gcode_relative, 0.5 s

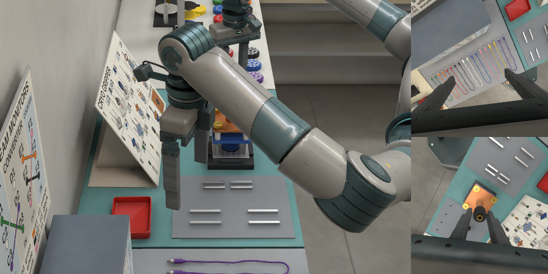R 569 -81 1039, 0 0 -100, 71 71 0, 39. L 452 560 1212, 0 0 -100, 0 -100 0, 128. Base. Camera 105 1450 1979, 27 -77 -58, -94 -34 1

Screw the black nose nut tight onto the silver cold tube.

T1 G91 G1 X0.0 Y-0.3 Z0.0 A0.0 B0.2 C56.6 S38.9
